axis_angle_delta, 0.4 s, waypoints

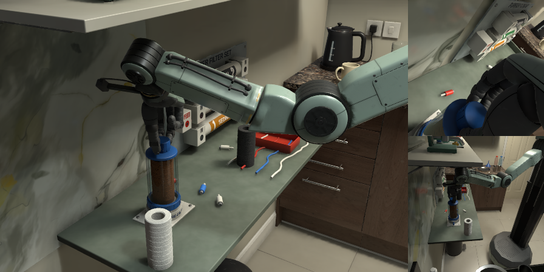R 773 -129 209, 0 0 -100, -6 -100 0, 35, tips 20 28 148, 31 82 150, 8 82 149, -13 49 76. Camera 511 745 646, 16 -89 -42, -98 -17 0

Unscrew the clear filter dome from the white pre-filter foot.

position: 0.0 0.0 0.0; rotation: 0.00 0.01 1.00 32.4; gripper: 1.9; thumb: 0.2 3.6 -1.2; index: -0.2 -2.0 -0.5; middle: 0.0 -1.6 -0.6; ring: 0.0 0.1 -0.5
